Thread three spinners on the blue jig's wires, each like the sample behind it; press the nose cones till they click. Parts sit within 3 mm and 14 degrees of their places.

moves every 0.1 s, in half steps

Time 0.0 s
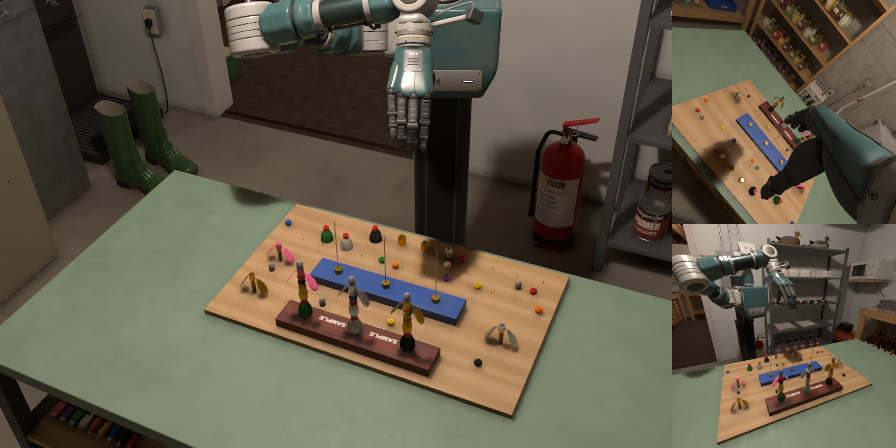C539 R527688551500600500488500401096t515488623i521606624m504606625r487607622l472604602e452659599

R503500502
B500503500
B501513500
B502526500
B503540500
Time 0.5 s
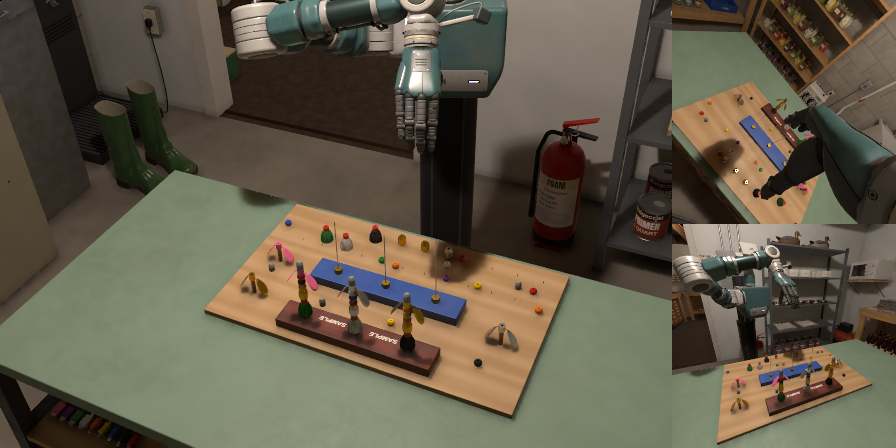C539 R533688550500600500488500401096t515488623i521606624m504606625r487607622l472604602e457659598

B504551500
B504559500
R501498503 B505565500
B505568500
B505568499
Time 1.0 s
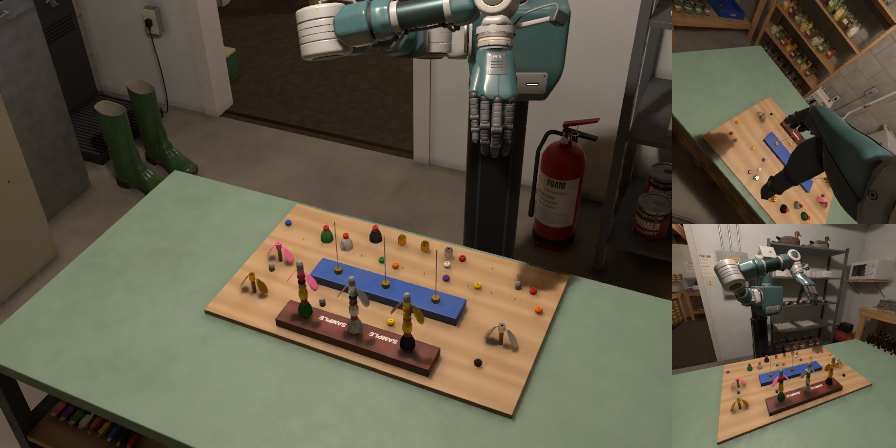C539 R561688544500600500488500401096t515488623i521606624m504606625r487607622l472604602e486659592

B505565500
B504560500
B504553500
B503543499
B502532500
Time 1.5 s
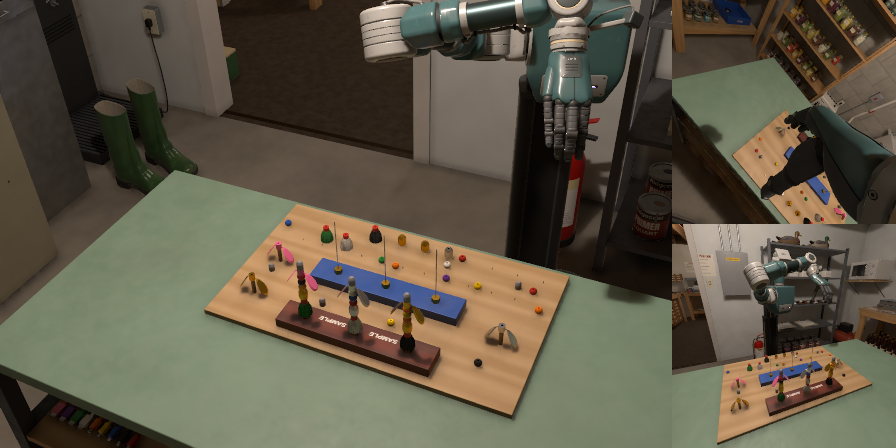C539 R592688538500600500487500401096t515488623i521606624m504606625r487607622l472604602e515660586

B501519500
hold
hold
hold
hold
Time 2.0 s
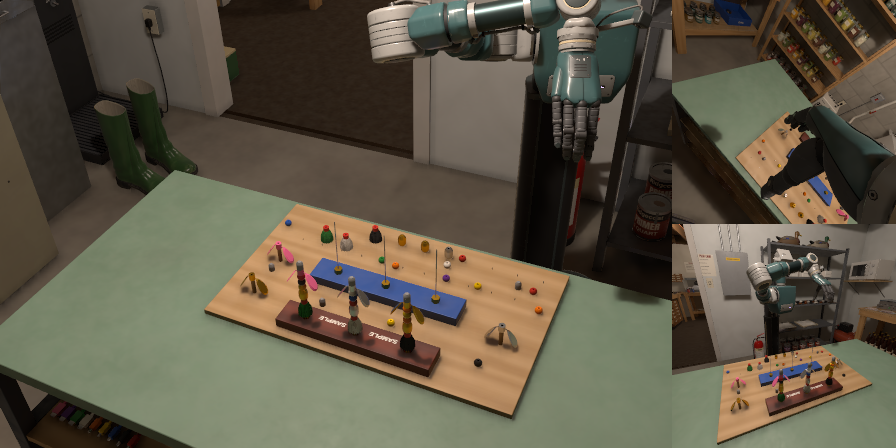C539 R593688537500600500487500401096t515488623i521606624m504606625r487607622l472604602e519660586

hold
hold
hold
hold
hold
hold
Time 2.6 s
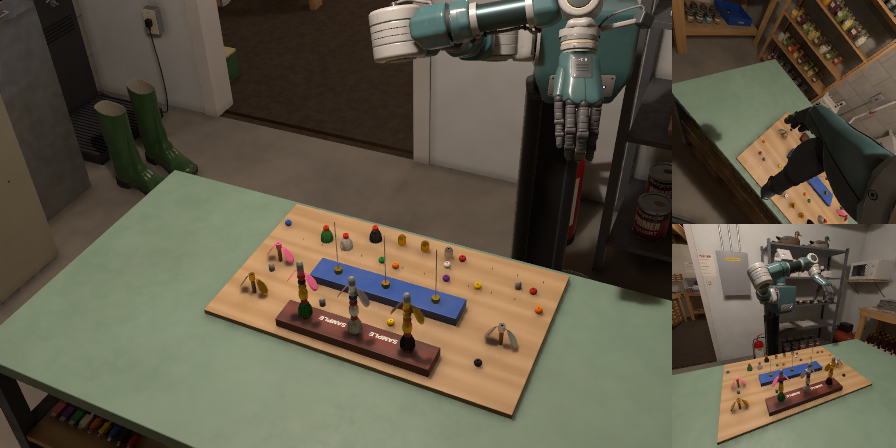C539 R594688537500600500487500401096t515488623i521606624m504606625r487607622l472604602e520659585

Ri498500500m500487500r500495501
Ri496500500m500461491r500472499l501485506
Ri495500500m501444468r501440477l505454502
Rm502454454r502442452l507437477
Ri498500500m502478460r505467448l506453454
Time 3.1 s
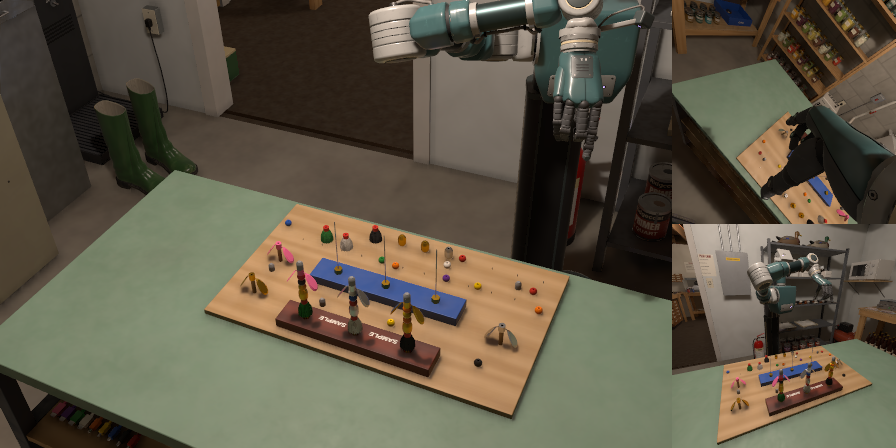C539 R594688537500600500487500401074t515488623i516604624m505549595r488547599l474557603e520659585

Rr502492471l504483460
Rr500500489l500499479
Rl501500496
R501502503t500504501i500496501r500501497l501500496
R491508506t500510501i500490501r500500498
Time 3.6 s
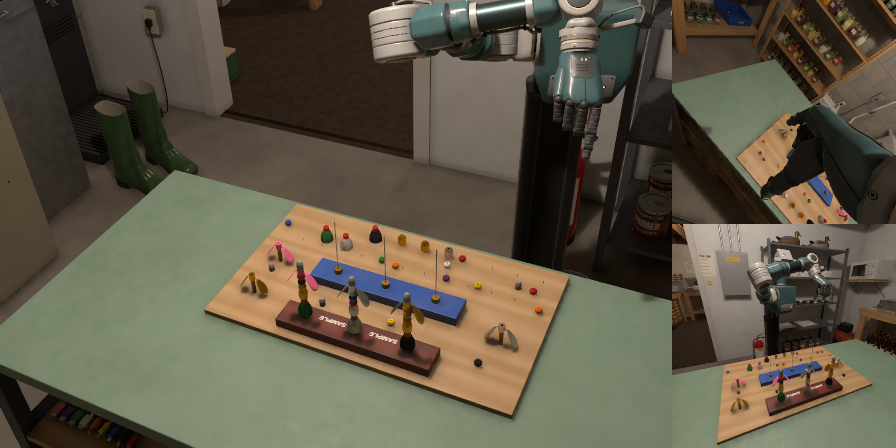C539 R594688537500600500487500401072t515488623i515605624m506544575r490540568l479538562e520660585

R479514510500502500500t500511501i500488501
R465522513499506497500t500513500i500487500
R453530517499510497500t500512500i500487500
R439540520499516494500t500513500i500487500
R430546523498518492500t500514500i500487500
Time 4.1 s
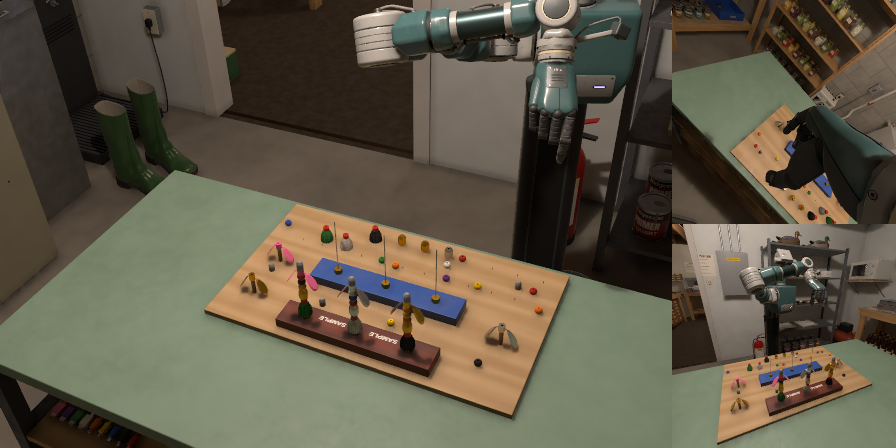C539 R584695540502600500481500402040t515508624i516583625m506544575r490540566l479539560e511665592

R426550525498522489500t500512500i500488500
R426550525496522488500t500510500i500489500
R425550527494522487500t500509500i500496500
R423550526494522484500t500499500
R422550528494522484500t501509498i501488497m500500499r500500499l500500499
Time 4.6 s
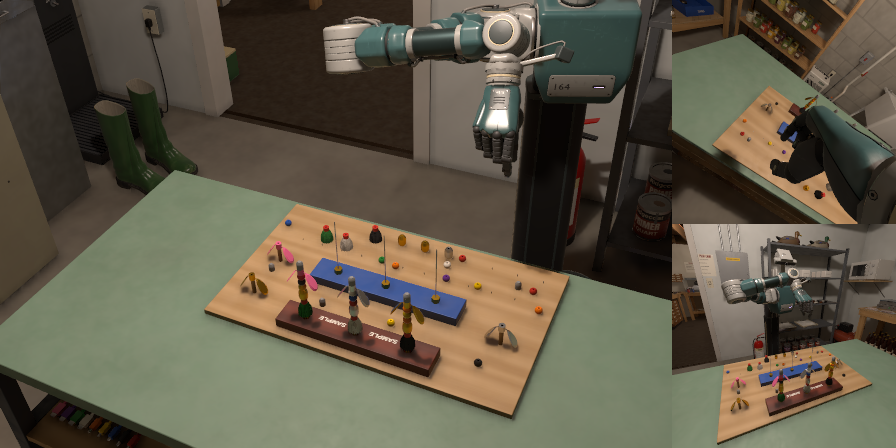C539 R565708546514599494463500407019t515523624i516571625m506544575r490540566l479539560e496678612

R423550526493522486500t499500500i499500500m500499500r499500500l500501500
R425550527493522486500t500507499i500495499r500501500l500501500
R424550529491524485500t502522494i503482494m500500498r500501498l500500498
R424550529491524485500t500501500i500500501m499500500r500500501l500499500
R422550528490524486500t499494501i498508502
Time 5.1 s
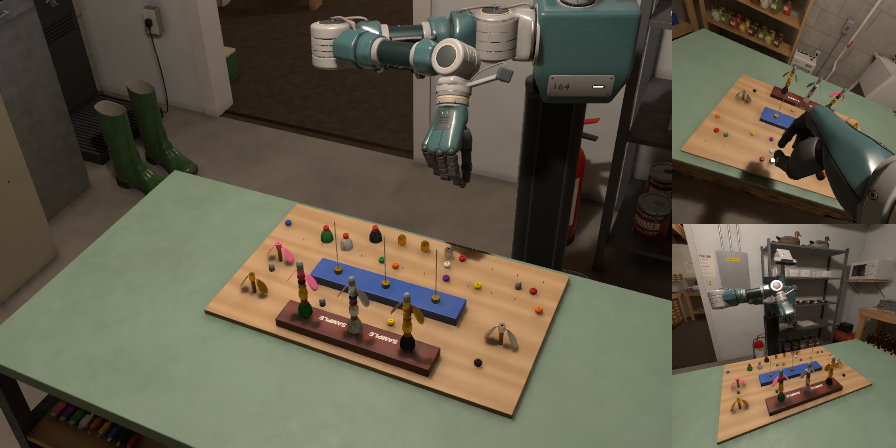C539 R545721553526595483445500417000t516538621i518555622m506543573r490541565l479539558e489688641

R425550527490524486500t499487503m500500501
R424552529489524488500
R424552529489524488500
R425552530488522490500
R426552528488522490500
